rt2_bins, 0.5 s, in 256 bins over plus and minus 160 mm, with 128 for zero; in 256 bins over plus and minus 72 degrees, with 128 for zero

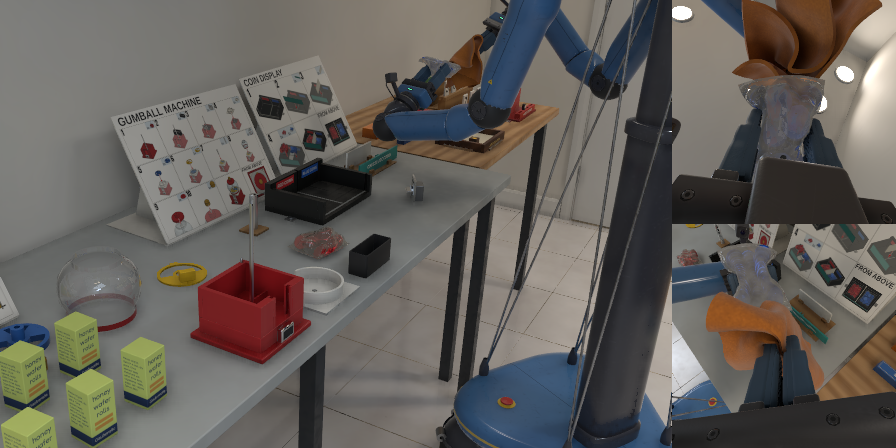R 515 21 1124, 12 79 -61, 99 -7 10, 7. L 496 157 1086, 15 -79 60, 99 16 -4, 43. Base. Camera -1175 1435 1508, 79 -47 -39, -49 -87 4

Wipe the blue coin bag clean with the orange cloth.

0 122 192 118 128 128 128 243 128 128 128 128 128 128 141 128 128 128
